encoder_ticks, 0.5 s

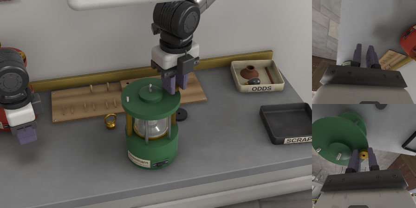R joints 57 17 -128 123 36 -75 -77, 171 -57 200, -1 0 -100, 37 -93 0, 22. L joints 11 62 -84 120 18 -60 0, 151 289 131, 1 0 -100, 98 21 1, 16. Torso joints 643. Base. Camera -558 140 786, 74 -16 -65, -21 -98 0
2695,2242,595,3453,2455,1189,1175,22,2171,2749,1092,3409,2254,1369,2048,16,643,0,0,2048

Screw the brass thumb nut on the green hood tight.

2571,2312,730,3453,2414,1103,1531,12,2171,2749,1092,3409,2254,1369,2048,16,643,0,0,2048
